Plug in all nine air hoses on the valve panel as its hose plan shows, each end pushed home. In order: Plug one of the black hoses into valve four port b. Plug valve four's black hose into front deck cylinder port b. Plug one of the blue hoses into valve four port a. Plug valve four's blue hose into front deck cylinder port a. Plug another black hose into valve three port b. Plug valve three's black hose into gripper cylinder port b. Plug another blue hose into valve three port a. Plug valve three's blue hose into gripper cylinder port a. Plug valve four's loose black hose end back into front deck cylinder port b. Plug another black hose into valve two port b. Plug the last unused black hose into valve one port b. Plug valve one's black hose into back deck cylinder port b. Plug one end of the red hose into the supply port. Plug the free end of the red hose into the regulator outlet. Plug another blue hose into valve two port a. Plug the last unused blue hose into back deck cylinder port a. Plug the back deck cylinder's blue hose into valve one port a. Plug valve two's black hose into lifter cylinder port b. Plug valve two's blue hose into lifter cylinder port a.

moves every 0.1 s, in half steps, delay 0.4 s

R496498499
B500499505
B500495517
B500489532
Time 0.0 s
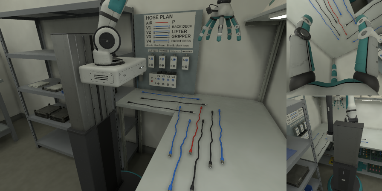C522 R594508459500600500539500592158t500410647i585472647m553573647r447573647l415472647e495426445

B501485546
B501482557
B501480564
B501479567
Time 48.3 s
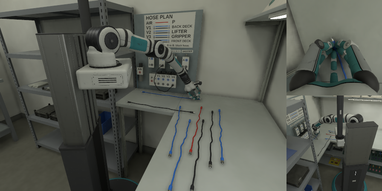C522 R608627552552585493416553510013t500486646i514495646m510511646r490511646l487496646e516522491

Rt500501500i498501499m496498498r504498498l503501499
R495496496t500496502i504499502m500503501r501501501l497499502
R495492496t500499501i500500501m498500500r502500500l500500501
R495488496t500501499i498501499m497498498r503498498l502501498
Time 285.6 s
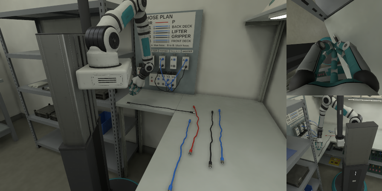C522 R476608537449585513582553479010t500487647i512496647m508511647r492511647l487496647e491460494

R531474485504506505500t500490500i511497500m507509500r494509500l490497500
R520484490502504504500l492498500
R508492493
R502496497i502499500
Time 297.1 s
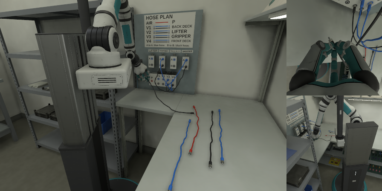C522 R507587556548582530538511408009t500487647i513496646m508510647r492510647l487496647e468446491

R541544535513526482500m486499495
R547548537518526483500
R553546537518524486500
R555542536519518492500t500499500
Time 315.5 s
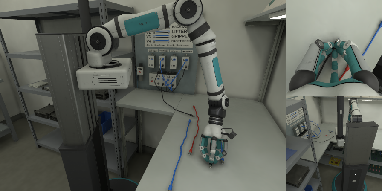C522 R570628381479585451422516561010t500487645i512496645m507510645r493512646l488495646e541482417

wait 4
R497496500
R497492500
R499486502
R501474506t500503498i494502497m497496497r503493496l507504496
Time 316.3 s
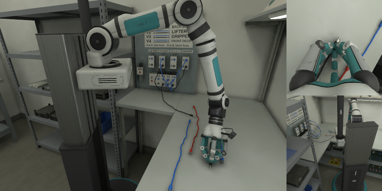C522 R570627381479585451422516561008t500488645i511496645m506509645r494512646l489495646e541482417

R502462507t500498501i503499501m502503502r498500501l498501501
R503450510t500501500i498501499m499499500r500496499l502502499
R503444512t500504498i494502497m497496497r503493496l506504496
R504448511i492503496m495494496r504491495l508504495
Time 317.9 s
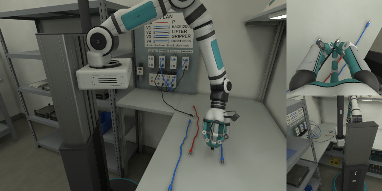C522 R572610385479585451422516561008t500488646i510496646m506509645r493512646l488495646e536468420

R500488510500496500500r500496498l501504499
R505474526500488500500l502504499
R512458544500480500500r500495498
R516446559500474497500r500495498
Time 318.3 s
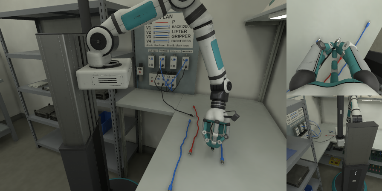C522 R572610385479585451422516561011t500487647i512496647m508511647r492512648l487494647e536468420

R518436570500468497500r500494498l502504498
R520430574500466497500
R521428576500466497500r500494497l503505498
R520428577501464496500l503505498
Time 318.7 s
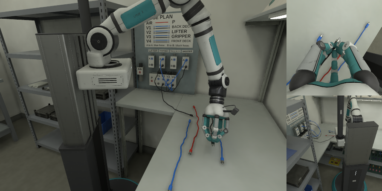C522 R574604392485585449416516552011t500487647i512496647m508511647r492512648l487495648e532460427

R520428577499466494500i500500499r501494497
R520426574498468493500r501493497
R520428574500468493500
R521428576502468491500l503505498
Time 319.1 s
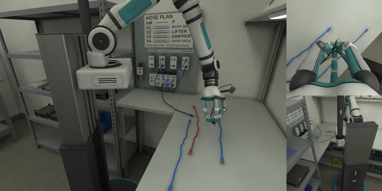C522 R579588409501584447406519528011t500487647i512496647m508511647r492512647l487495647e522448437

R521428576500468490500r501492496l503505497
R521428576500468490500
R520426574500470490500l503506497
R520428574498470489500r501492496
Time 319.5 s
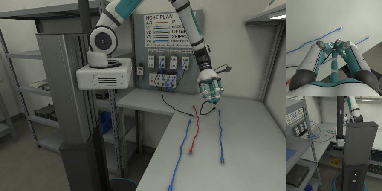C522 R584572427520584449403525503011t500487647i513496646m508511647r492512647l487495647e510438443

R521428573500470487500
R522428574501472488500
R521428576500474487500i499500500r501491496
R520428574500474487500
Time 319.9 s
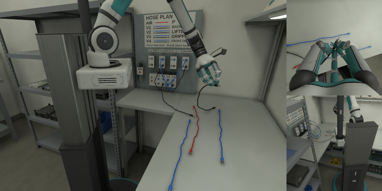C522 R589558443536581454407531482010t500487647i513496646m508510647r492511647l488495646e502432445

R521426576500474487500l503507498
R522426574500474487500i499501500
R521428573501476486500
R521428573499476484500r501490496
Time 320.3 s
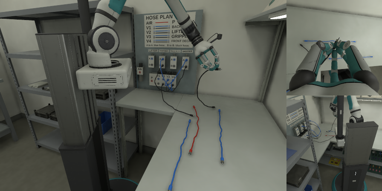C522 R595540463554576465418540460010t500487647i513496646m508510647r492511647l488495646e491427446

R518428576498476486500
R516430579498476486500
R504442582494474488500r501489495
R488456583490470490500
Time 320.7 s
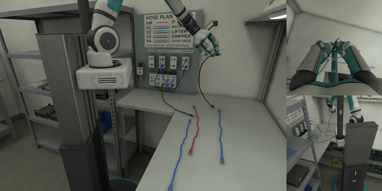C522 R600524480568570476431548445011t500487647i512496647m508511647r492512647l488496647e486425447

R468480576486468495500l504507497
R449504562481468498500l504508497
R434528548479470502500
R424546538478470506500r501489494
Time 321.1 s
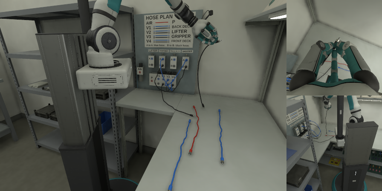C522 R603510499577562488448551431010t500487647i512496647m508511647r492511647l488495647e483425449

R420558530478472509500
R418562524478472509500r501488494
R417564521477472508500r501488494
R418564519477472508500
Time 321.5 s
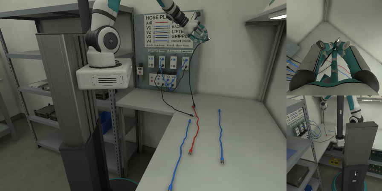C522 R591513513579561497467539414010t500487647i512496647m508511647r492511647l488495647e479424451

R420564520477472508500i499500499
R422562522478472509500
R422562522478472509500l503508496
R423560520478472506500
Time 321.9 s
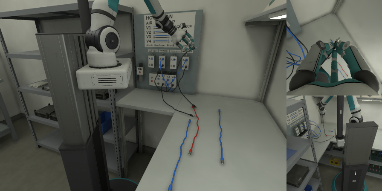C522 R575526519576565502483524404010t500487647i512496647m508511647r492511647l488496647e477424452

R423560520478470506500r501487494
R423560520478470506500r501487493l503509497
R426560520478470506500r502487493
R426560520479470504500
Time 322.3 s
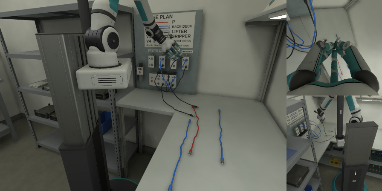C522 R555542524571570507507503400010t500487647i512496646m508511647r492511647l488495646e474426459

R426560520479470504500
R426558520479470504500
R426558520482468504500i499500500l503510497
R427558521483468502500
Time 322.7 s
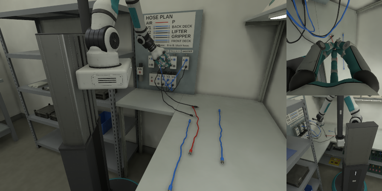C522 R538556529567574510529487405010t500487647i512496646m508511647r492511647l488495646e472429467

R431560526482468501500
R433562533482468501500l503510498
R442564544484468501500i500500501
R454566558488468499500r503486493
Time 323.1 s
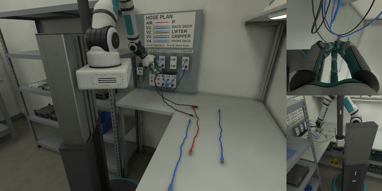C522 R521570534563577514551473418010t500487647i512496646m508511647r492511647l488495646e469434477

R478558573492474497500l503510497
R506548586498482496500
R528538590504488498500i500500499r503486492l502511497
R542532588507490498500
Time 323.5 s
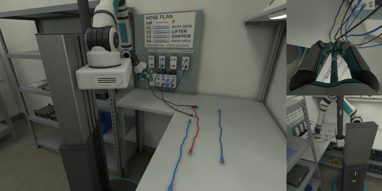C522 R507584543559579519569463438010t500487647i512496647m508511647r492511647l488495647e464444490

R547528577509494494500
R545526566511498496500
R536522549510500497500
R527518530508502499500
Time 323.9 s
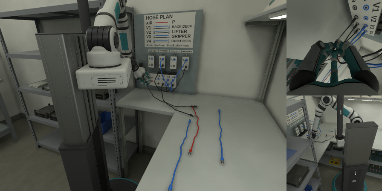C522 R509595563558577525575460447010t500487647i512496647m508511647r492511647l488495647e467458501

R518510513506502499500
R508500503
Rl501511496
Rr503485491
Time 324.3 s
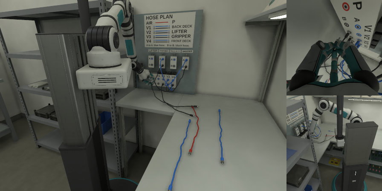C522 R517602577560574530575461446010t500487647i512496647m508511647r492511647l488495647e471468506

Rl501512496
hold
Ri499500500
R501498496
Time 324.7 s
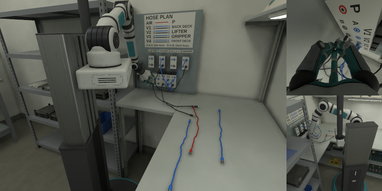C522 R519602578561573531574462445010t500487647i512496647m508511647r492511647l488495647e471469506

hold
Rl501513497
R501498498
Ri499501499r504486492
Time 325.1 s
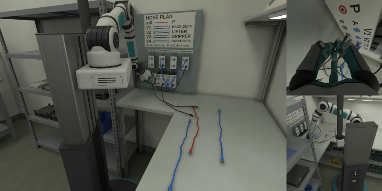C522 R519602578561573531574462445010t500487647i512496647m508511647r492511646l488495646e471469506

R500498497
R500498497r504485492
R508506506503502500500l501514497
R519516514506504499500
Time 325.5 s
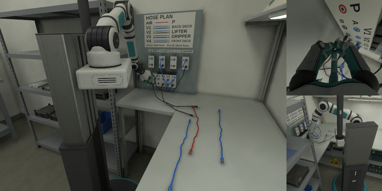C522 R519602578561573531574462445010t500487647i512496647m508511647r492511647l488495646e471469506

R523520520507504498500r505485492
R523518522507502498500
R518510519
R510502513r505485491
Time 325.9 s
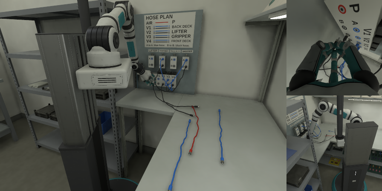C522 R520603579561573532574462444010t500487647i512496646m508511647r492511647l488495646e472470506

R504498505
R500498500i499500500
R500498500i500499500
hold
